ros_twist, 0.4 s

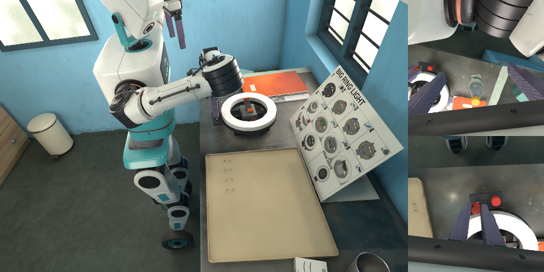R 315 -20 110, -1 -1 -100, 22 98 -1, 20. L 184 223 342, 0 0 -100, -35 93 0, 128. Base. Camera 294 -822 789, -4 70 -71, 99 -6 -11

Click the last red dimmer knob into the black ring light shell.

right_twist: {linear: {x: -0.004, y: 0.011, z: -0.004}, angular: {x: 0.00, y: -0.01, z: 0.00}}
right_gripper: {position: 0.000}
left_twist: {linear: {x: 0.000, y: 0.000, z: 0.000}, angular: {x: 0.00, y: 0.00, z: 0.00}}
left_gripper: {position: 0.128}
cmd_vel: {linear: {x: 0.000, y: 0.000}, angular: {z: 0.000}}
